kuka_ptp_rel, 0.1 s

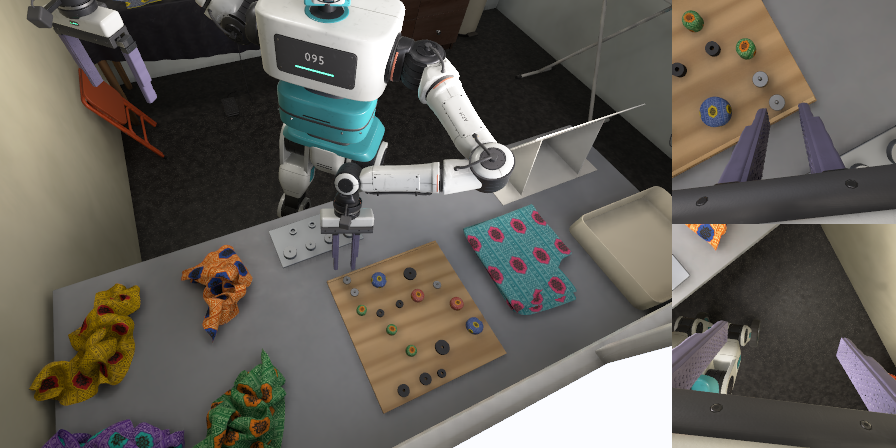R joints -12 131 32 96 -49 98 -155, 385 -356 424, 0 0 -100, 0 -100 0, 128. L joints 83 44 -106 121 -129 81 107, 449 203 73, 37 15 -92, 38 -93 0, 35. Torso joints 383. Base. Camera 858 283 954, -50 -14 -85, -34 94 5

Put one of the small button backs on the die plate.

R: PTP_REL {A1 -0.02, A2 -0.08, A3 -0.05, A4 0.11, A5 -0.07, A6 -0.10, A7 0.02}
L: PTP_REL {A1 -0.06, A2 -0.57, A3 -1.09, A4 -2.08, A5 -0.19, A6 -1.00, A7 1.17}
